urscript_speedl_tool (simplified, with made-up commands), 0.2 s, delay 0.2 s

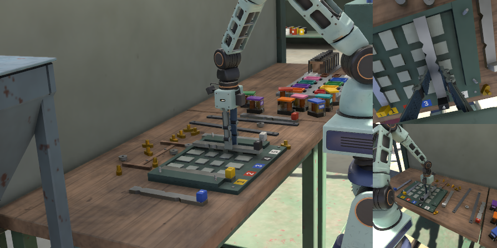R 111 599 1790, 0 100 0, 50 0 87, 29. Base. Camera 1539, -2 28 96, 100 6 0

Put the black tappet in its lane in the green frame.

speedl(in_tool([0.002, 0.001, 0.017, 0.00, 0.00, -0.02]), a=5)
rq_move(254)
set_base([0.000, 0.000, 0.00])
